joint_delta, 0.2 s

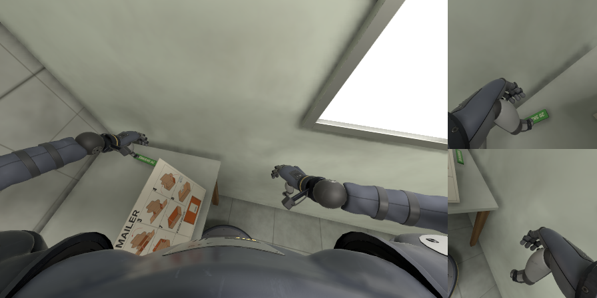R joints 31 74 -81 137 5 -51 69, 330 -221 166, 0 1 -100, 94 34 0, 60, tips 15 10 124, 21 85 125, 4 84 125, -12 85 121, -27 83 111. L joints 52 75 -85 101 56 -25 25, 495 373 161, 1 -1 -100, -95 31 -2, 50, tips 15 -15 124, 21 -79 126, 4 -79 125, -12 -79 122, -27 -82 109. Torso joints 849. Base. Head 0 58. Camera 119 0 766, 53 0 -85, 0 -100 0

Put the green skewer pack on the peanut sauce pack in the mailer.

R500500500500501500500501t500500500i500500500m500500500r500499500l499504499 L518457429389599582388501t500500500i500500500m500500500r500500500l500500499
